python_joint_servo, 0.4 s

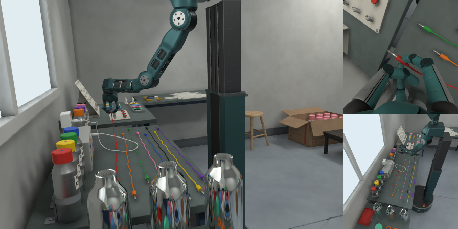R joints 41 31 60 -61 -56 -108, 424 -477 141, -3 -45 -89, 5 89 -45, 21, tips 0 30 106, 11 7 151, -12 7 151. Torso joints 763. Base. Camera 497 1277 447, -25 -95 -20, -96 26 -5
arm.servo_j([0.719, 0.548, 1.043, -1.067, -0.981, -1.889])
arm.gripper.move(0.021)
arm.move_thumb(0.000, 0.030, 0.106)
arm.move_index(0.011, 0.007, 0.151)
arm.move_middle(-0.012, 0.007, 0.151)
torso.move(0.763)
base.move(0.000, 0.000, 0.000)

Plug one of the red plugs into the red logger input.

arm.servo_j([0.652, 0.474, 1.222, -1.128, -1.028, -2.010])
arm.gripper.move(0.006)
arm.move_thumb(0.000, 0.029, 0.106)
arm.move_index(-0.003, -0.001, 0.142)
arm.move_middle(0.003, -0.002, 0.142)
